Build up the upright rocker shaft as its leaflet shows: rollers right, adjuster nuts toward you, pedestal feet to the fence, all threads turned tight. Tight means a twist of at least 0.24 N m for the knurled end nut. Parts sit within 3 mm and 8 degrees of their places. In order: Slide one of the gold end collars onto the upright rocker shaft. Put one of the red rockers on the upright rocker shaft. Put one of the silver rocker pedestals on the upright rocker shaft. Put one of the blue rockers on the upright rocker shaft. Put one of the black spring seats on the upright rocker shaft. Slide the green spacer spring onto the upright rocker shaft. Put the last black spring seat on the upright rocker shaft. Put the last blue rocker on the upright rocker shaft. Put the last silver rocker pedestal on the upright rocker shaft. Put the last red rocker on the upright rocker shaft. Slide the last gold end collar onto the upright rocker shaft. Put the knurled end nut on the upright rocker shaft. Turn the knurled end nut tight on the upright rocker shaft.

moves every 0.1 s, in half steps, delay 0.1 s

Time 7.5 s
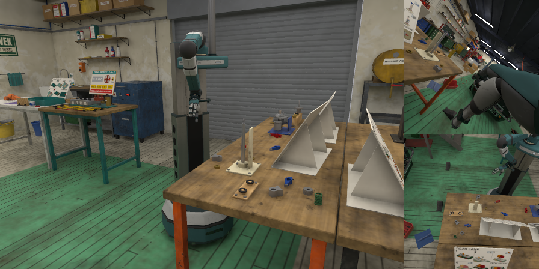C515 R488580640497588452485453413096t515488623i521606624m504606625e482484628

hold
Rm500498500
Ri498500500m500481499
Ri496500500m500456485
Ri495500500m501444462
Rm502458456
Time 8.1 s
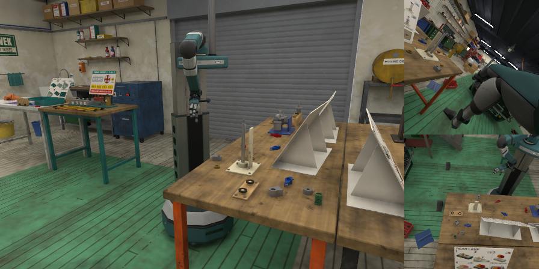C515 R488580640497588452485453413086t515488623i518605624m504574618e482484628

Ri498500500m502481468
hold
Rm501499493
Rm500500495
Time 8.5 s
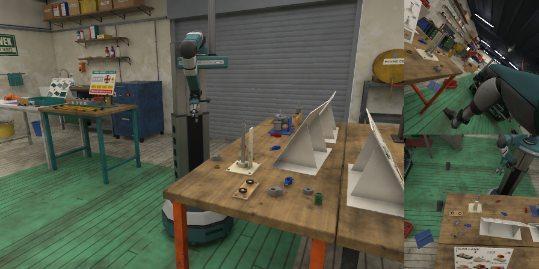C515 R488580640497588452485453413072t515488623i516605624m506543579e482484628

hold
Re499500498
R500500498e499500496
hold
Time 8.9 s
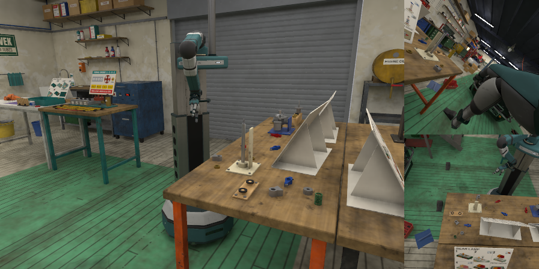C515 R488580640497588452485453413072t515488623i516605624m506544574e482484628

hold
hold
hold
R511506472504498493500t500502501i499498501
R524510444508498484500t500512501i499489501
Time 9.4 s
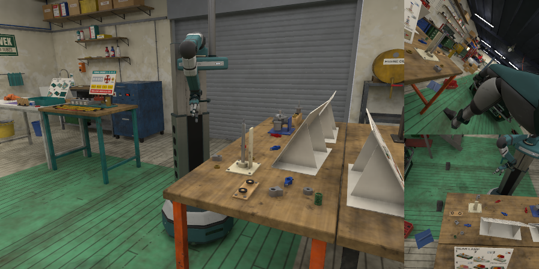C515 R488580640497588452485453413072t515488623i516605624m506544574e482484628

R536512420510496478500i500488501
R547514413513496474500t500512501i500487501
R555514411513496474500t500508499i500488500
R561514414515498475500t500506499i500488500
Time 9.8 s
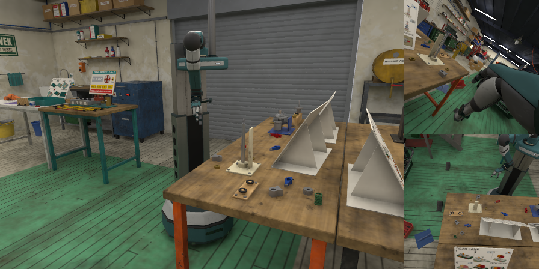C515 R495583626511590458480461410053t515500626i515592625m506544574e490472626

R566514418514498477500t500509500i500490500
R570514419516498477500t500511500i500496500
R575514424516498479500t500510500i500495500
R578514429516498479500t500499500
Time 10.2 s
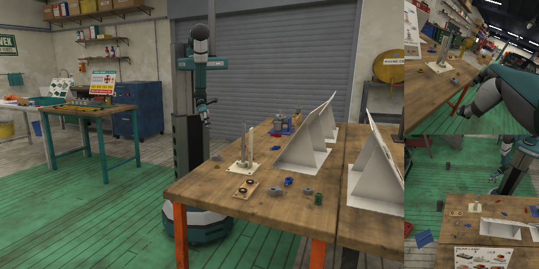C515 R509586608527591468476474407037t515510625i515580626m506544574e501463626

R581514434517500482500t500508499i501485498m500500498
R584514436517500482500t500503500i500499500m500500501
R587514441516500484500m500500501
R583512449514500485500m500500501
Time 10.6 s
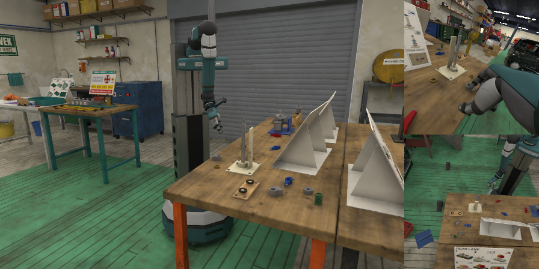C515 R523589596538589477474486404027t515515624i516571625m506544573e511459628

R567508461511500488500
R548506475508500492500
R531504485505500495500
R516502492
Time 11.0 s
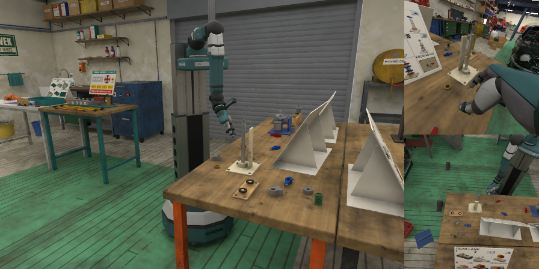C515 R540591586547587486473499404028t515517625i515576626m506544574e518460630

hold
hold
R500500500
hold
hold
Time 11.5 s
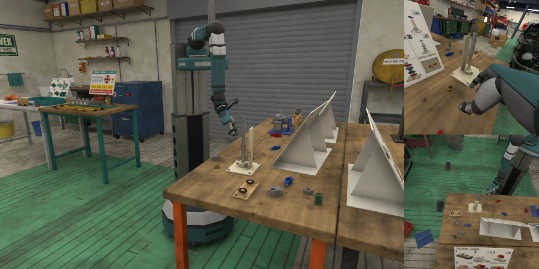C515 R542592585548587486473500404028t515517625i515576626m506544574e519460630

R500498500
Re500496502
hold
Re500500502
Re500498502
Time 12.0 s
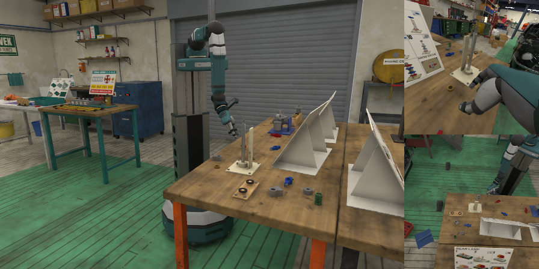C515 R542591585548587486473500404028t515517625i515576626m506544574e519460630

Re499500504
Re499498504
Re499498504
Re499498506
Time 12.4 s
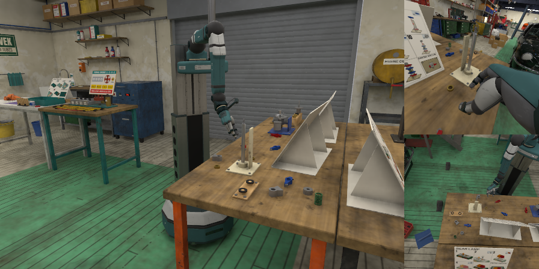C515 R542591585548587486473500404028t515517625i515576626m506544574e519460631

R500500500e499500506
Re498498508
Re498498510
Re497500512
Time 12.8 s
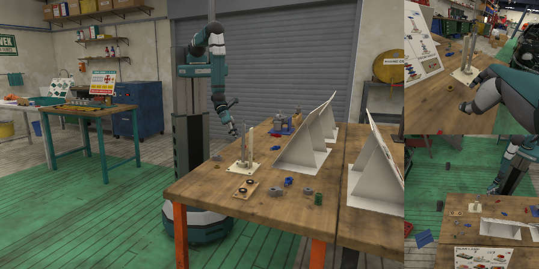C515 R542591585548587486473500404028t515517625i515576626m506544574e518460632

Re497500514
Re497500514
Re497500514
Re496500516
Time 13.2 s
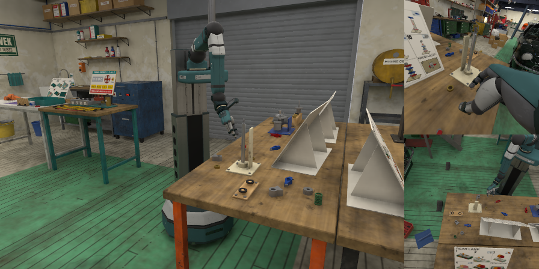C515 R542591585548587486473500404028t515517625i515576626m506544574e518460634

Re496502517
Re495502519
Re495502519
Re495502519
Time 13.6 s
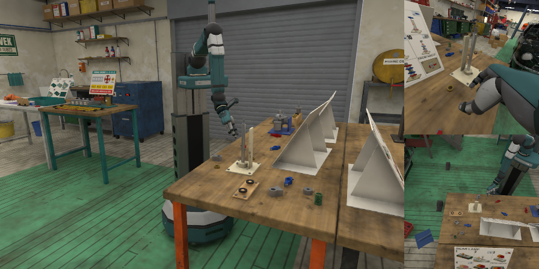C515 R542591585548587486473500404028t515517625i515576626m506544574e517461637

Re495504519
Re493504521
Re492506523
R500500500502500500500e492506525
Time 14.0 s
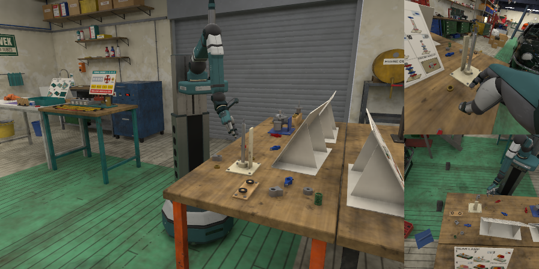C515 R542591585548587486473500404028t515517625i515576626m506544574e515462641

Re492506525
Re492508525
Re492510525
R502500500e492510525
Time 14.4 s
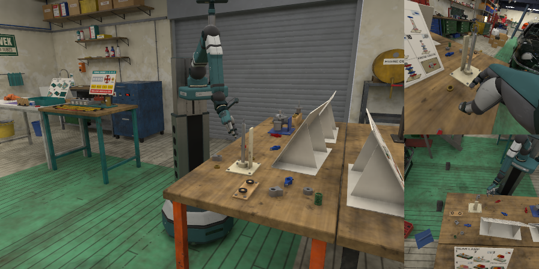C515 R542591585548587487473500404028t515517625i515576626m506544574e514463646

Re494510523
Re495510519
R500502500e494508515
Re497508514
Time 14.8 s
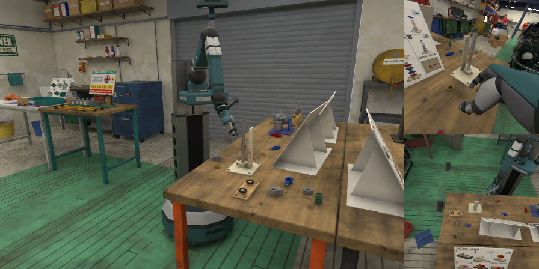C515 R542591585548587487473500404028t515517625i515576626m506544574e512465651

hold
Re498506510
hold
hold
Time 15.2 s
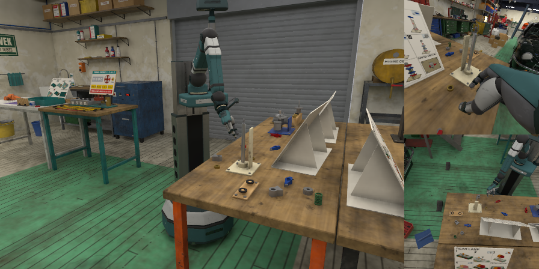C515 R542591585548587487473500404028t515517625i515576626m506544574e511466653

hold
hold
R511520480499500498500
R520542460
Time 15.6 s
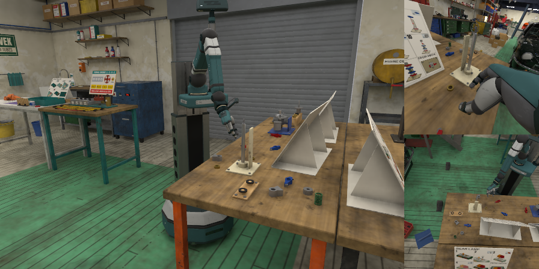C515 R542591585548587487473501404028t515517625i515576626m506544574e511466654

R529560443499500498500
R532562440499500496500
R527550451
R517536465499502498500
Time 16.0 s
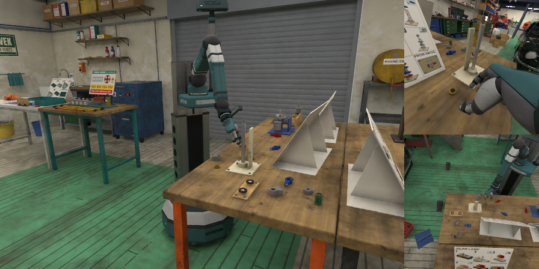C515 R548602575550586486473500404028t515517625i515576626m506544574e515478645

R510520478
R505512489
R501504494498500500500
R500502498
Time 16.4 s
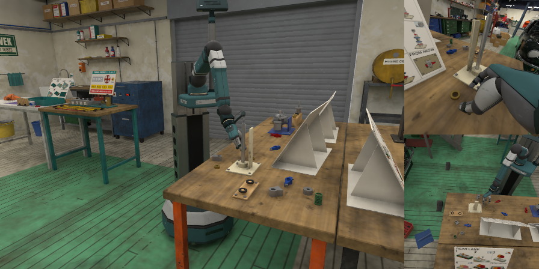C515 R551607570551585486473500404028t515517625i515576626m506544574e517484641

hold
hold
hold
R519514490500498500500
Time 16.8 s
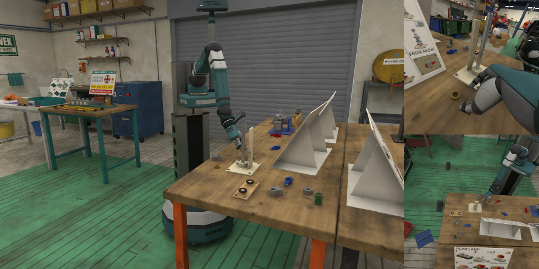C515 R551607570551585485473500404028t515517625i515576626m506544574e517485641

R538530481500494500500
R542538480500494500500
R533536485500496500500
R518524492
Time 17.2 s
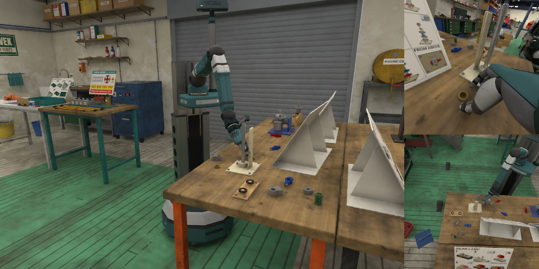C515 R557612567551585487475500403028t515517625i515576626m506544574e520490639

R509516496
R504508499
R502502500500500500500
Rt499500500
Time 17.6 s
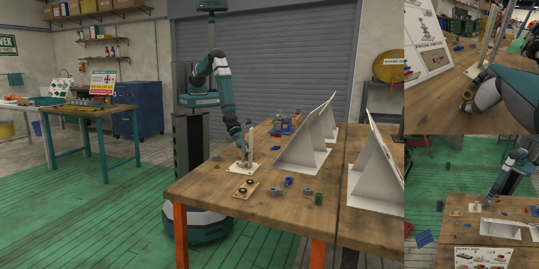C515 R560615566552585488476500403028t516517625i515577626m506544574e522494638

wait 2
R500502502t500506500i500495500
R501502504
Ri500494500
Rt499505500i500494500
Rt499505500i500494500
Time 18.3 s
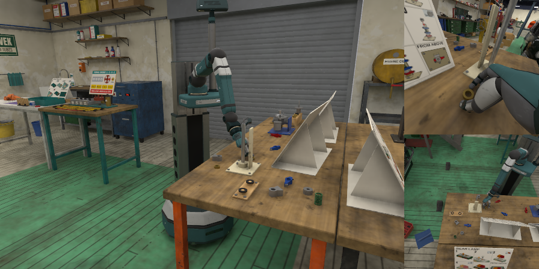C515 R560615566552585488477500403021t516522625i515573626m506543574e522494638

Rt499505500i500494500
Rt499506500i500494500
Rt499506500i500494500
Rt499504499i500498499
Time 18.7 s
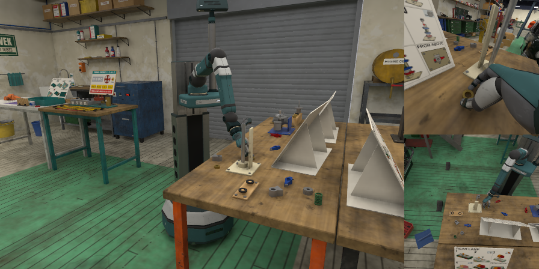C515 R560615566552585488477500403014t516526625i516567626m506543574e522494638

Rt499507498i500493498m500500499
Rt500513496i502487496m500500497
Rt500517495i502483495
Rm500500497
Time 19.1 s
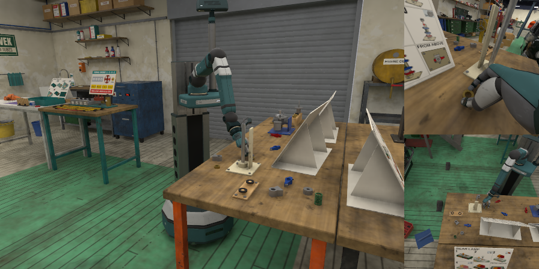C515 R560615566552585488477500403011t516528625i515565626m506544573e522494638

Rm500500497
Ri503483495m500500497
Rm500500497
R498498500
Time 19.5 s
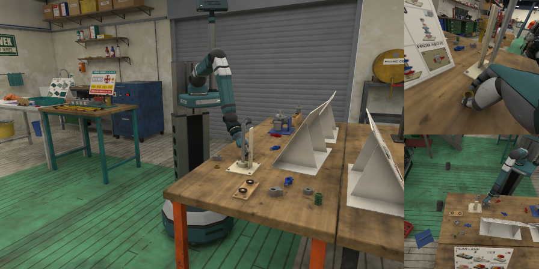C515 R560615566552585488477500403011t516528624i515565626m506544569e522494638

R498480500m500500497
R498456500t501514496i502485495m500500497
R492428500t501509498i501490497m500500497
R480410499500502500500t501507498i500492498m500500497
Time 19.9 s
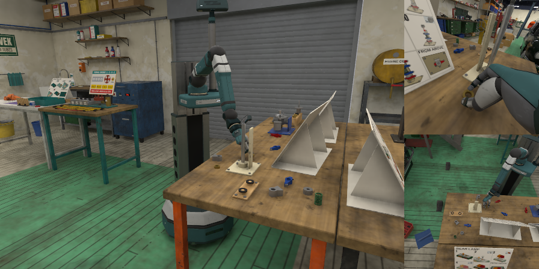C515 R559610566552585488476500403011t515528624i516565626m506544566e521491639

R462408497500506500500t501508498i500491498m500501498
R449414491500510500500t501509498i501491498
R445416482500510500500t502511497i502489497
R449416473500510500500t502512497i502488496
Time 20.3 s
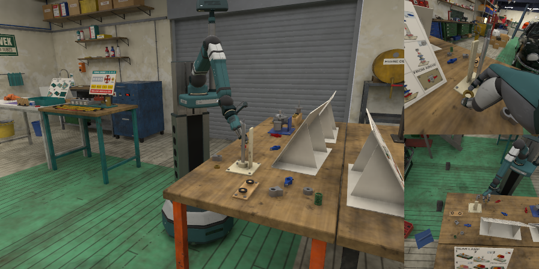C515 R551591565551585485471500404012t515528624i515565626m507545563e515476646

R456416460500510500500t501510498i501489497
R465414450502508500500t500508498i501492498
R473416444502508500500
R476418440500506500500
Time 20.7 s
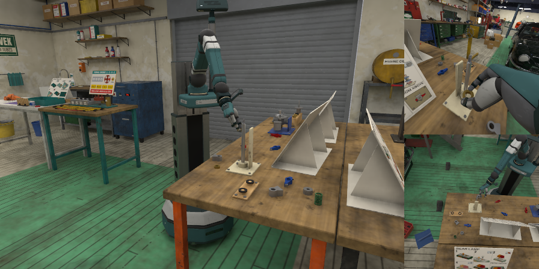C515 R543574557550585482465500406012t516527625i515565625m507545563e509468652

R476422438500506500500
R480426441500506500500
R483442454
R485458469498502501500
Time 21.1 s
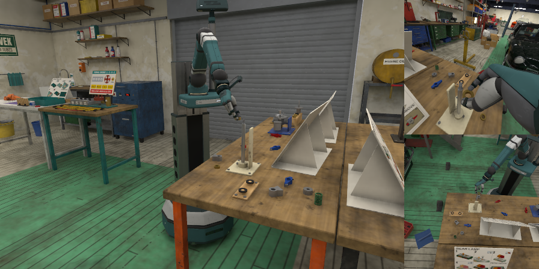C515 R539559545549585480461501408012t516527624i515565626m507545563e506465654

R490474481498502501500
R494486490
hold
hold
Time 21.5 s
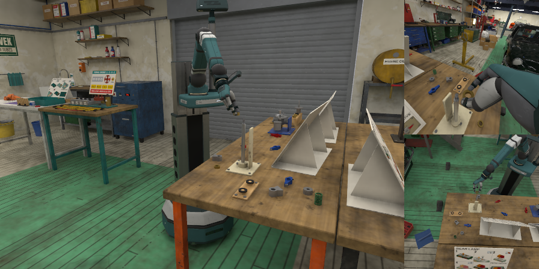C515 R537554541549585479461500408012t516527624i515565626m507545563e505465654

R500500500
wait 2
R521500491500498500500
R542504482500494500500
R542514482
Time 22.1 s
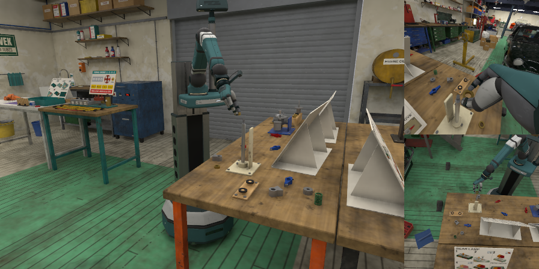C515 R539554540549585479462500408012t516527624i515565626m507545563e505466653

R528522488500496500500
R511526497
R504530499
R502530500
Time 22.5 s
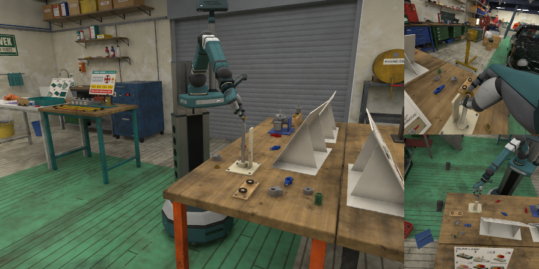C515 R544558538549585481464500407012t516527624i515565626m507545563e508470650

R500532500
R500534500
R500540500
R500556500
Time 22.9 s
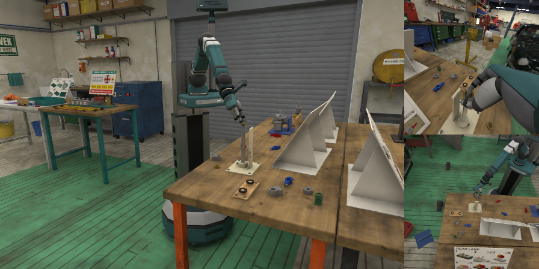C515 R545565538549585481464500407012t516527624i515565626m507545563e509473647

R500572500
R500582500
R500582500
R500582500
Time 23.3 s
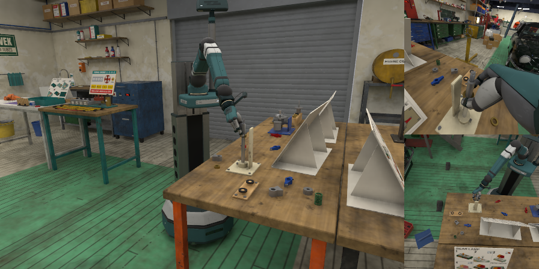C515 R545578538549585481464500407012t515527624i515565626m507545563e510480642

R500580500
R498582500
R498580500
R500570502
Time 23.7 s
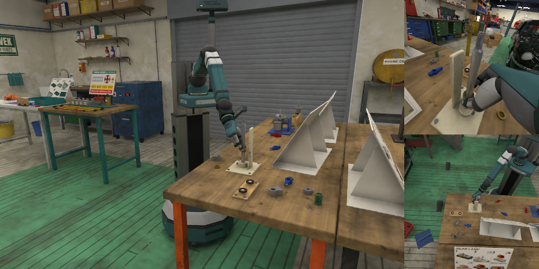C515 R545597538549585481464500407012t515527624i515565626m507545563e511490636

R500556500
R498538500t502508498
R498524500
hold
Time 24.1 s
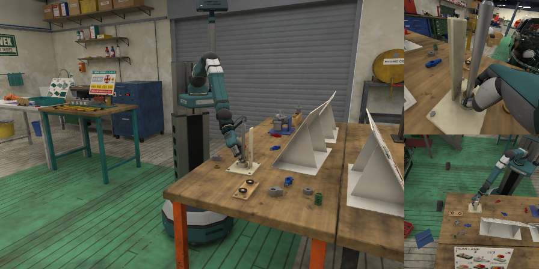C515 R545607538549585481464500407012t516527624i515565626m507545563e512498633

hold
hold
R500500500t501506499i501494499
Rt500502500i500498500
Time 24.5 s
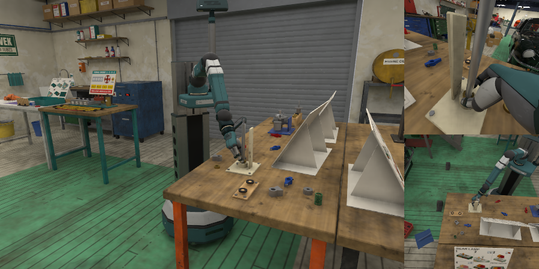C515 R545608538549585481464500407012t516527624i515565626m507545563e512499633

Rt500499500i500501500
Rt500497500i500503500
Rt500495500i500505500
R498496501t500492500i500509500m500500502
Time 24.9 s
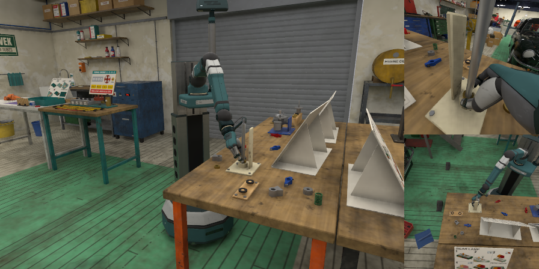C515 R545608538549585481464500407016t516525625i515567626m507545563e512499633

R482478508500504500500t499495500i500506500m500498507
R463458516500506500500m500499509
R456452518500506500500m500499507
R461460517502506500500m500500505
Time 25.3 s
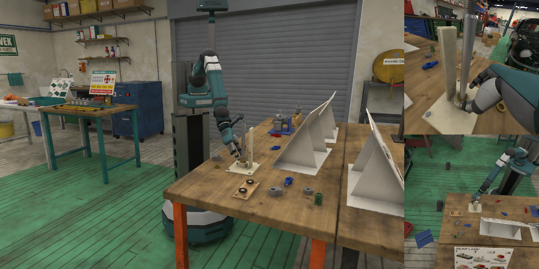C515 R541604539549585479462500407024t515519625i515574626m507543569e510495634

R475474510
R484486504
R493494502
R498498501500500500500t500501500
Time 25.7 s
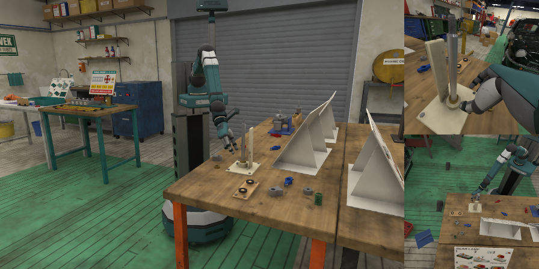C515 R535597542548585479459500409024t515519625i515574626m507543574e508488637

hold
hold
R521500522500496500500t500506500i500492500
R546500549500490500500t500512500i500486500
R565500572500486502500t500512500i501486500
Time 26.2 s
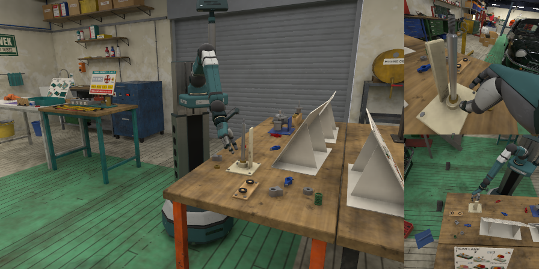C515 R536597543549585479460500408022t515521625i515573626m507543574e508487637

R570502581501482502500t500512500i501492499
R573502586501482502500t500504500i501494500
R575502589501480502500t500504500i500497500
R579502588501480502500t500502499i500495499
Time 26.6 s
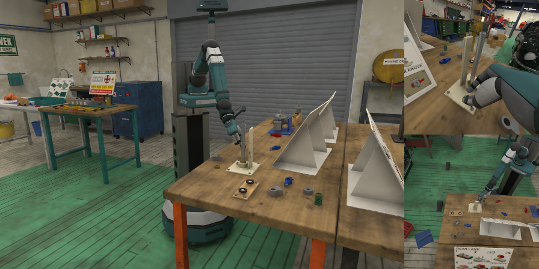C515 R549598559549586485471500404002t515534625i516559626m507543574e514481642

R581504586501478502500t500503500i500499500
R584506585501478502500
R584506583501478502500i500501500
R584506585501476502500
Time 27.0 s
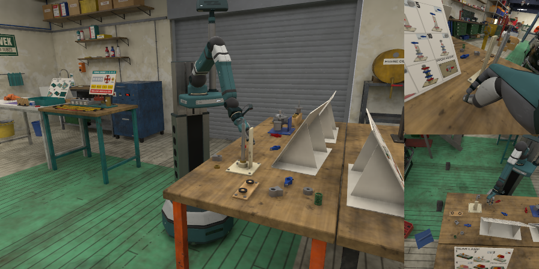C515 R565598576549587492485499401000t515537625i516557626m507543574e522478648

R581508586501476502500
R579508588500476502500
R576508591500476502500
R571506594500476502500
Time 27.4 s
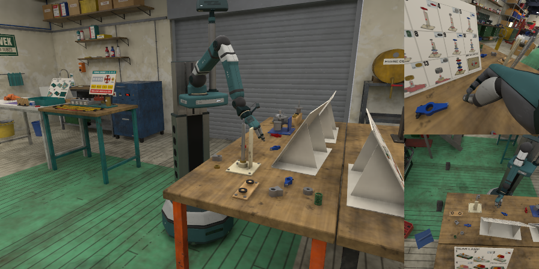C515 R579600591548588500500500400000t515537625i516557625m507543574e531476654

R566506597501476502500
R564506600501474502500
R561506604500474502500
R554508606500474502500
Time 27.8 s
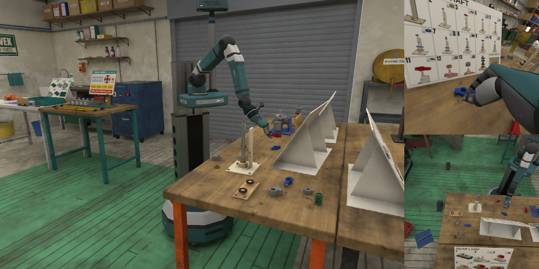C515 R594601613546589509519500402000t515537625i516557625m507543574e539475661

R549508607501474502500
R545508610501474502500
R540508611500474502500
R534508612500474502500
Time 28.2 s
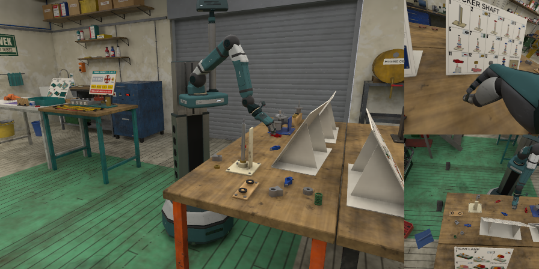C515 R604603634542590516537500407000t515537625i516557625m507543574e546474670

R531506609500474502500
R522506592500478502500
R516504570500484502500
R509502546500490500500
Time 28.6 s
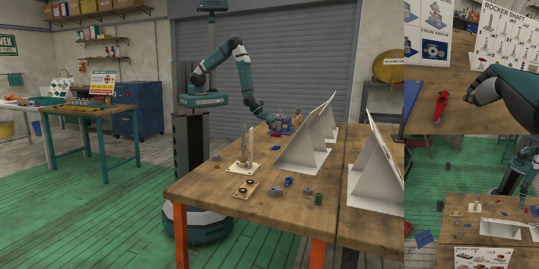C515 R609605655537590522552499415000t515537625i516557625m507543574e551474678

R506500526500494500500
hold
hold
hold
